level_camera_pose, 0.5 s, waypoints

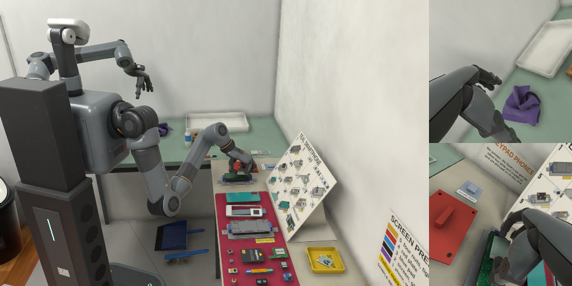R 103 754 1208, -1 100 1, 99 1 -11, 20, tips 16 21 108, 26 71 109, 6 44 64, -13 42 57. L -356 524 1602, 0 100 0, -33 0 -94, 96, tips 17 13 122, 29 -106 123, 6 -107 125, -18 -107 121. Base. Camera 792, -1 45 89, 100 2 0
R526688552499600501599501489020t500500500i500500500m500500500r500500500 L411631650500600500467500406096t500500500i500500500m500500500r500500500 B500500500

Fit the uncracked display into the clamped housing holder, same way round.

R526691553500600501599500488006t501510497i499490496 L411631651
